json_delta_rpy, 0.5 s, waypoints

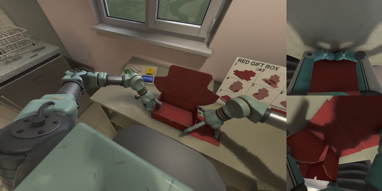R 435 -133 30, -9 31 -95, -93 -37 -4, 142, tips 0 -110 127, 95 55 129, -96 56 128. L 441 128 6, 3 -58 -82, 86 43 -27, 11, tips 0 7 130, 6 -3 130, -22 -14 132. Base. Head 27 52. Camera 87 34 596, 55 29 -78, 46 -89 0

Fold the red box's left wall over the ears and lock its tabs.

{"right": {"position": {"x": -1.0, "y": 1.0, "z": -6.4}, "rotation": {"roll": 2.0, "pitch": -0.1, "yaw": 0.3}, "thumb": {"thumb_x": 0.0, "thumb_y": 0.3, "thumb_z": -0.7}, "index": {"index_x": -6.8, "index_y": -4.0, "index_z": 5.3}, "middle": {"middle_x": 1.0, "middle_y": -0.9, "middle_z": 1.0}}, "left": {"position": {"x": -1.7, "y": 0.3, "z": -3.7}, "rotation": {"roll": 0.6, "pitch": 1.1, "yaw": 0.3}, "grip": 0.00, "thumb": {"thumb_x": 0.0, "thumb_y": -2.8, "thumb_z": -0.2}, "index": {"index_x": -4.8, "index_y": 1.7, "index_z": -2.2}, "middle": {"middle_x": 12.3, "middle_y": 7.9, "middle_z": -4.3}}, "base": {"forward": -0.2, "left": -0.4, "turn_left": 0.0}}
